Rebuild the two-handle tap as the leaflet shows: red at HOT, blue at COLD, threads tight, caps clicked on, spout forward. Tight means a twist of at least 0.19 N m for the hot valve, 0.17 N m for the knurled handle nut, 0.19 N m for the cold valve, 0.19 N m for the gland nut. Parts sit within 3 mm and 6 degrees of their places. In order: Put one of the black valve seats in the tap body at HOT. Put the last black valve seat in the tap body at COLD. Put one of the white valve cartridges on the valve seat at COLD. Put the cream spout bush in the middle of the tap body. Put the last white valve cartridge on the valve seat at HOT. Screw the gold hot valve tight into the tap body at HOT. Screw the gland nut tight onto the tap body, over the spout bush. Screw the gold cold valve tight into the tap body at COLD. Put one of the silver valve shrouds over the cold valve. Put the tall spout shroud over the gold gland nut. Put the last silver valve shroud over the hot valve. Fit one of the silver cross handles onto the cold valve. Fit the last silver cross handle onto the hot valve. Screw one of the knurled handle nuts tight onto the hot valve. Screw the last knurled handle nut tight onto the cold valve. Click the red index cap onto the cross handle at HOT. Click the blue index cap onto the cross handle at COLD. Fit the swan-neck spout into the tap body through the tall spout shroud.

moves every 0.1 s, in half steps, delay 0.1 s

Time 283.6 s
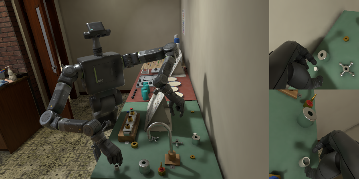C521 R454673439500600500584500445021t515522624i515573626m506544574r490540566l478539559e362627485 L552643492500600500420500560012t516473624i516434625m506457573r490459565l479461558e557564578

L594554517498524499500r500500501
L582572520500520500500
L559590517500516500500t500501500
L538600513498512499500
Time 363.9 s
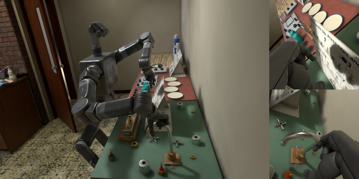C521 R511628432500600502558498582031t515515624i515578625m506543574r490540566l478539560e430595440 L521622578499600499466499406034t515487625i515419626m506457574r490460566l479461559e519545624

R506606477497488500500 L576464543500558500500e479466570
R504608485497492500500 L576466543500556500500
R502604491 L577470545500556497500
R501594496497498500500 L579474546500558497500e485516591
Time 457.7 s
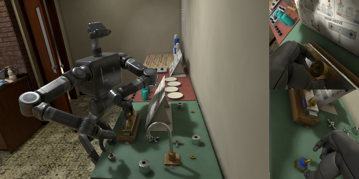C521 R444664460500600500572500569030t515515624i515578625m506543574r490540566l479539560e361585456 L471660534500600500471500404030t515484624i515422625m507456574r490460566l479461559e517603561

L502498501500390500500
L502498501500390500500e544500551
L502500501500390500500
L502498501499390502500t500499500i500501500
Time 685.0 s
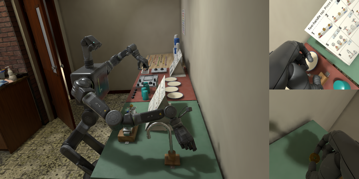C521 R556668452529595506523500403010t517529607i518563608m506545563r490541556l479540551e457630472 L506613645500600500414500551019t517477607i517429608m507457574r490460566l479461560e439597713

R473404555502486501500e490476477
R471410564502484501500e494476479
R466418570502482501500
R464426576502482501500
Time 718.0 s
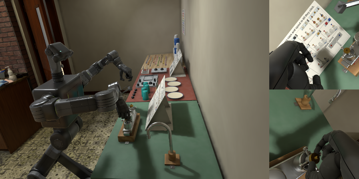C521 R469653510500600500542500409010t519529607i518563608m507545563r490543556l478542551e451593457 L471613583500600500413500549019t517477607i517429608m507457574r490460566l479461560e403596648

R501500493500398500500t499497500i499503500e490440446
R499498494500388500500t499496501i500504500
R499498494500386500500t497495500i499505500m500499505r500498503l500500502
R500500497500386500500m500499506r500499503l501498505
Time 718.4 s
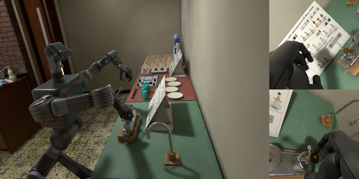C521 R469653510500600500592500460017t519524607i517567608m507545563r490543556l478542551e448583441 L471613583500600500413500549019t517477607i517429608m507457574r490460566l479461560e402596648

R501498498500386500500t499499499m500500506r500498506l501497506
R501498498500388500500t500501499m500500506r500500504l500498503e466494405
R501498498501392498500m500500505r500500502l500500502
R498498499503402500500r500500502l500500502
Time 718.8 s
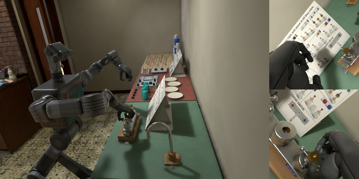C521 R469653510499600499596501529020t517522606i517571608m507544570r490541562l478540557e444582426 L471613583500600500413500549019t517477607i517429608m507457574r490460566l479461560e402597648

R498498499502410501500m500500502r500500502e476482463
R500498500503422500500r500500502
R502496501503432500500r500500502l501500501
R501498498501438498500
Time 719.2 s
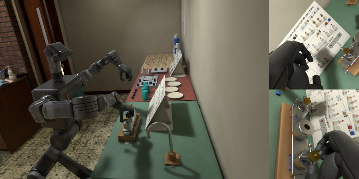C521 R469653510499600499554501584019t517523606i517571608m507544574r490541564l478539559e438579417 L471613583500600500413500549019t517477607i517429608m507457574r490460566l479461560e402597649

R503498500501436498500e506552492
R501498498501432498500r500499501
R498498499502428501500
R498498499502418501500
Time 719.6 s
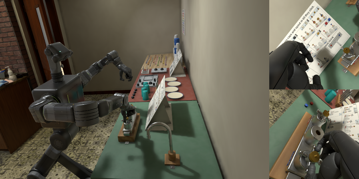C521 R470653510500600499516501599019t517523606i517571608m507544574r490541566l479539559e439588416 L471613583500600500413500549019t517477607i517429608m507457574r490460566l479461560e402597649

R499500502500404500500
R499500502501392498500
R497498503500388500500e535522593
R497498500500388500500
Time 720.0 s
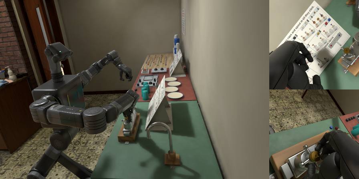C521 R470653510500600500451500587019t517523606i517571608m507544574r490540566l479539559e445600425 L471613583500600500413500549019t517477607i517429608m507457574r490460566l479461560e402597649

R497498500498388499500e527496607
R496500499498388499500
R497498497498388499500e512486600
R497498497497388497500t500505500i501494499
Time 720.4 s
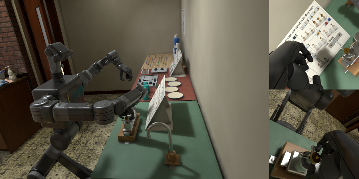C521 R469653511499600501403499525019t517523606i517571608m507544574r490540566l479540559e451601446 L471613583500600500413500549019t517477607i517429608m507457574r490460566l479461560e402597649

R498498496498390496500e502480577
R497500497497414497500i501495500
R500498497497454497500i500495500
Rt499497500i500495500
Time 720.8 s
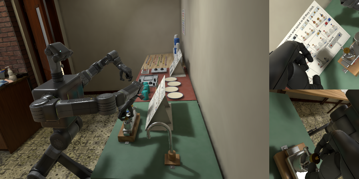C521 R468653511499600500414500449012t517527606i518565608m507544574r490540566l479540559e451598461 L471613584500600500413500549019t517477607i517429608m507457574r490460566l479461560e402596648

Ri500497500
Rt500502499i501497498m500500499r500500499
Rt501508498i501493496m500500497r500500497l500500497
Rt501511497i502490495
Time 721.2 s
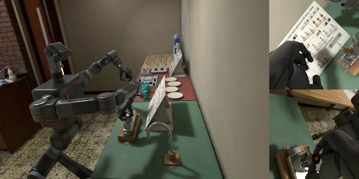C521 R468653511500600500415500447011t517527606i518562608m507544574r490540566l479540559e451598461 L471613583500600500413500549019t517477607i517429608m507457574r490460566l479461560e402596649

Rm500500497r500500497
R500500497500524500500t501510496i502488494m500500497r500500497l501501498
R501500498500566500500i502488494m500500497l501501498e500508469
R501500498500598500500m500500497r500500497l501501498
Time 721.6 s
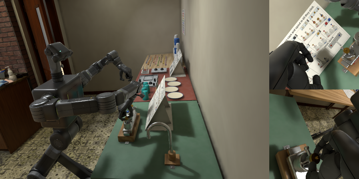C521 R469653511500600500412500453009t517529606i518563608m507544570r490540562l479540556e452598461 L471613584500600500413500549019t517477607i517429608m507457574r490460566l479461560e402596649

R503500497500612500500m500500497l500500498e496512425
R503502497503614500500m500500497r500501497l500500498
R503502497503612500500e485508401
R504500495502614501500m500500497r500501498l500501498
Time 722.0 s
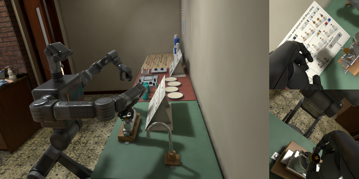C521 R469653511501600500403501525009t517530606i518563608m507544566r490540559l479541553e451600446 L471613583500600500413500549019t517477607i517429608m507457574r490460566l479461560e402596649

R504502495500612500500e471494399
R505502494500614500500
R503500493501614498500m500501499r500501499e462466410
R503500493503604500500e468442435
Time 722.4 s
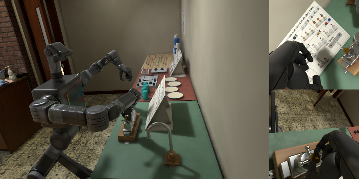C521 R469653511500600499451501587009t518530606i518564608m507544563r490541557l478541552e445599426 L471613583500600500413501549019t517477607i517429608m507457574r490460566l479461560e402596649

R503500493503588500500e476430463
R505500491500576500500r499501499e483428483
R502500491500570500500e486422499
R502500491500564500500e489432507
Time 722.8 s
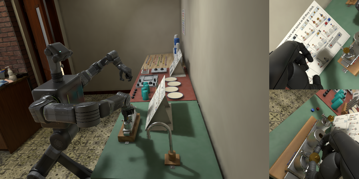C521 R469653511500600499522501598009t518530606i518564608m507545563r490542556l478542551e439582417 L471613584500600500413500549019t517477607i517429608m507457574r490460566l479461560e402597649

R500502490500562500500e496474505
R500502490500562500500e502522491
R499502492500572500500e511566496
R500502490500590500500e520574511
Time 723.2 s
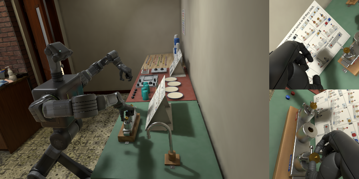C521 R469653511500600500562500579009t518530606i518564608m507545563r490542556l478542551e439584417 L471613584500600500413500549019t517477607i517429608m507457574r490460566l479461560e403597649

R500502490500606500500
R499500492498612499500
R499500492498614499500t498508497r500501500e539510591
R498500493498614499500e535498606
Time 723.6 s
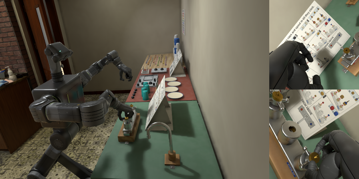C521 R469653510499600500599501516009t519530606i518564608m507545563r490542556l478542551e446591429 L471613584500600500413500549019t517477607i517429608m507457574r490460566l479461560e403597648

R498500493498614499500e528498608
R496502492497612500500e518482608
R498500493497612500500e513498593
R497500495497612500500t498509495
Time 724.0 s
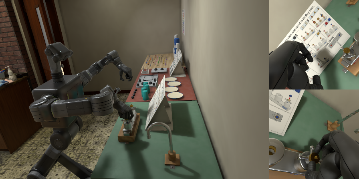C521 R469653510500600501579501439010t519529607i518563608m507545563r490543556l478542551e451589450 L471613584500600500413500549019t517477607i517429608m507457574r490460566l479461560e403597648

R497500495498586499500t499505498i501494497e504526555
R497500495498544499500t501500500i500501500
R498500493500488500500t501499500
R499500492500434500500t501498500i500502500e497474469
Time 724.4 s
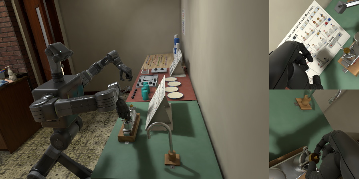C521 R468653510500600500542500409010t519529607i518563608m507545563r490543556l478542551e451592456 L471613584500600500413500549019t517477607i517429608m507457574r490460566l479461560e403597648

R501500493500400500500t499497500i499502500e491440451
R499500494500388500500t498497500i499503500
R501498496500386500500t497494501i499506500m500499504r500498503l500499501
R500498497500386500500t497496499m500499506r500497504l501497503
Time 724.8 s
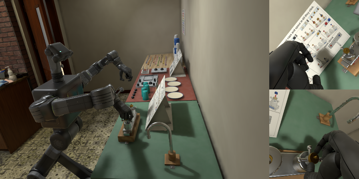C521 R469653510500600500585500447015t519525607i517566608m507545563r490543556l478542551e450584447 L471613583500600500413500549019t517477607i517429608m507457574r490460566l479461560e403597648

R501498498500386500500t499499499i500503499m500500507r500498507l501498505
R500498500500386500500m500500506e466492403
R500498500503390500500m500500505r500500504l500500502
R498496499503400500500t500501500l500500502
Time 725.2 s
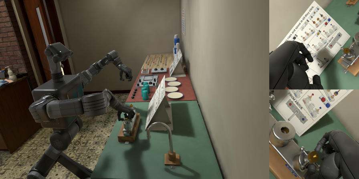C521 R469654510499600499597501525020t517522606i517570608m507544570r490540563l479539556e444583427 L471613583500600500413500549019t517477607i517429608m507457574r490460566l479461560e402597648

R498498499503408500500m500500502r500500502e474484459
R500496500503420500500r500500502l500500502
R503496500503430500500
R503498500503436500500l501500502
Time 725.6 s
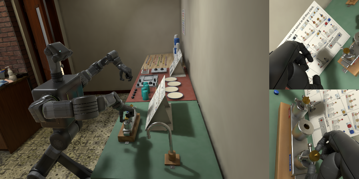C521 R469653510499600499561501579019t517523606i517570608m507544574r490540565l478539558e439579417 L471613583500600500413500549019t517477607i517429608m507457574r490460566l479461560e402596649

R503498500501438498500e505546491
R500498500501432498500e509576492
R498498499503428500500
R500498500503422500500
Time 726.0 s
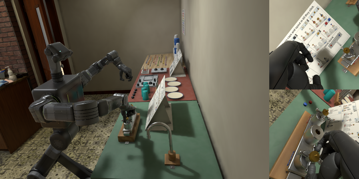C521 R469653510500600499518501598019t517523606i517570608m507544574r490540566l479539560e439587416 L471613583500600500413500549019t517477607i517429608m507457574r490460566l479461560e402597649

R499498502500406500500
R497498503500394500500e536540576
R497498503500388500500
R497500500500388500500e533510599
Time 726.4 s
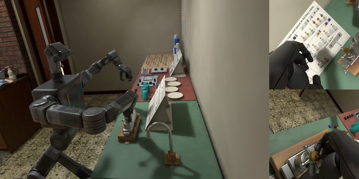C521 R469653511500600500446500584019t517523606i517570608m507544574r490540566l479539560e446601429 L471613583500600500413500549019t517477607i517429608m507457574r490460566l479461560e402597649

R496500499498388499500
R497498497498388499500
R497498497498388499500e514488604
R497498497498388499500t500504500i500496500
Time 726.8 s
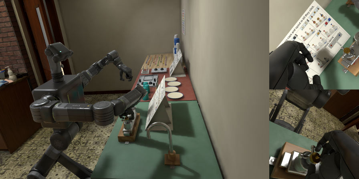C521 R469653511500600501404499529019t517523606i517570608m507544574r490540566l479539560e450601444 L471613583500600500413500549019t517477607i517429608m507457574r490460566l479461560e403597648

R497498497498388496500t500505500i500495500e504478583
R497500497498404496500i500495500
R500498497497444497500i501495500
Rt500497500i501495500
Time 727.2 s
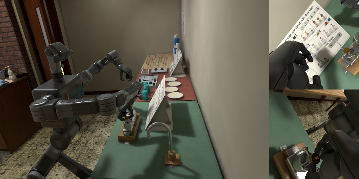C521 R468653511499600501413500450012t517527607i517565608m507544574r490540566l479539560e452598461 L471613584500600500413500549019t517477607i517429608m507457574r490460566l479461560e403597648

Ri501495500
Rt500501499i500498499l500500499
Rt501507498i501495497m500500497r500500497l500500498
Rt501512496i502491495l500500497
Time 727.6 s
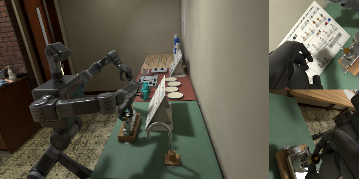C521 R468653511500600500415500447013t517525606i518562608m507544574r490540566l479539560e451598461 L471613583500600500413500549019t517477607i517429608m507457574r490460566l479461560e403597648

R501500498500516500500t501513495i502488493m500500497r500500497
R503500497501558498500t501514494i502486492m500500497r500500497l501501497e502506476
R503500497501594498500t502515493i503484491m500500497r500500497
R503500497500610500500t502515493m500500497r500500497l501501498e497514428
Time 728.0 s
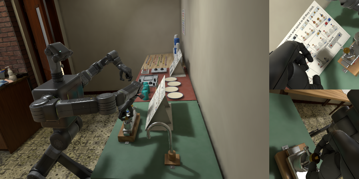C521 R469653511501600500404501472009t517529606i518563608m507544569r490540562l479540556e451599456 L471613584500600500413500549019t517477607i517429608m507457574r490460566l479461560e402596649

R503500497500614500500i503483491m500500497r500500497l500500498
R502500494500614500500m500500497l500500498e487508402
R503500493502614501500m500500497r500501497l500500498
R502500491502612501500e474496399
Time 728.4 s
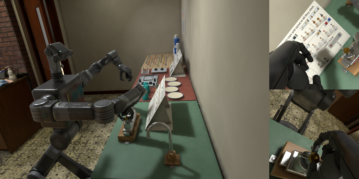C521 R469653511501600499409501541008t516530606i523563608m507544566r490540559l479540553e450601442 L471613584500600500413500549019t517477607i517429608m507457574r490460566l479461560e402597649

R502502491501612498500t504514493m500501498l500501498e467484401
R502502491501612498500e465470413
R500500490500606500500r500501499e465448428
R500502490502592501500e472432455
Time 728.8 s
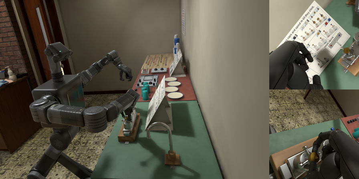C521 R469653511500600499466501594008t517530606i523563608m507545563r490541557l478541551e443598422 L471613583500600500413500549019t517477607i517429608m507457574r490460566l479461560e402597649

R499502492500578500500
R499502492500570500500t504514493r499502499l500501500
R499502492500566500500
R498502490500562500500e495466506
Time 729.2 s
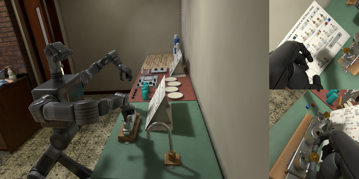C521 R470653511500600500531500595008t517531607i523563608m507545563r490543556l478542551e439580417 L471613584500600500413500549019t517477607i517429608m507457574r490460566l479461560e402596649

R496502492500560500500e501512496
R496502492500568500500e508558493
R496502492498586499500e520576514
R496502492498604499500
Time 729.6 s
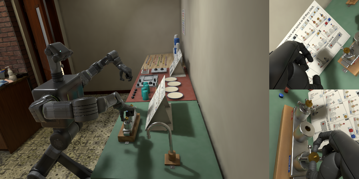C521 R469653510500600500565500576008t517531607i523563608m507545563r490543556l478542551e439584416 L471613584500600500413500549019t517477607i517429608m507457574r490460566l479461560e402596649

R495502493500610500500
R497502495500612500500t504514492
R497502495499614502500e537500607
R497502495497614500500e531496615
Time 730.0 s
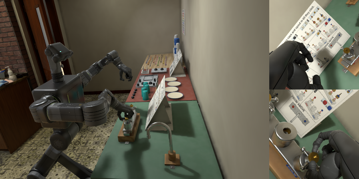C521 R469653510500600501599500510009t518530607i523563608m507545563r490543556l478542551e446592428 L471613584500600500413500549019t517477607i517429608m507457574r490460566l479461560e403597648

R498502496497612500500e521480607
R498502496497612500500e513484598
R500502497499612502500t504515492i498482490
R500500497499594502500t502509496i497487493e505526561
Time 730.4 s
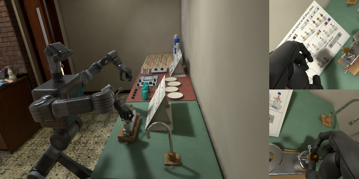C521 R468653510500600500568500427009t519530607i523563608m507545563r490543556l478542551e451591453 L471613584500600500413500549019t517477607i517429608m507457574r490460566l479461560e402596648

R499500494499554502500t500502499i500498499
R499502494500500500500t499500500i504500500
R501502493500448500500t499499500i504502500
R501500493500412500500t499498500i502502500e497494443
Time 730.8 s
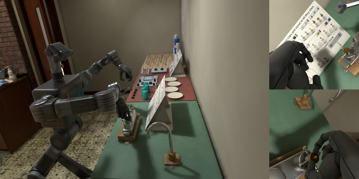C521 R468653510500600500544500410010t520529607i521564608m507545563r490543556l478542551e451593456 L471613584500600500413500549019t517477607i517429608m507457574r490460566l479461560e403597648

R502500494500396500500t499497500i501503500
R502500494500392500500t497494499i498506500m500499504r500499502l500500502
R501498496500392500500t497494499i497505500m500500506r500498506l501498505
R500498497500390500500t498497499i496503499m500500506r500499504l501497505e474484405
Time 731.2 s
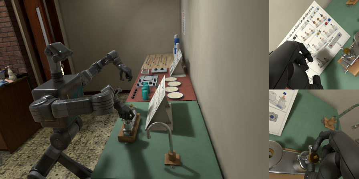C521 R469654509500600500594500466018t518524607i522569608m507544565r490543557l478542552e449589438 L471613583500600500413500549019t517477607i517429608m507457574r490460566l479461560e403596648

R500498500501390498500t499500500m499500506r501497504l501498505
R500496500503392500500t500502500i497500499m499499505r501498504l500500503e463490409
R500496500503396500500l500500502
R501496498501400498500i498500500r500500502l500500502e468484441
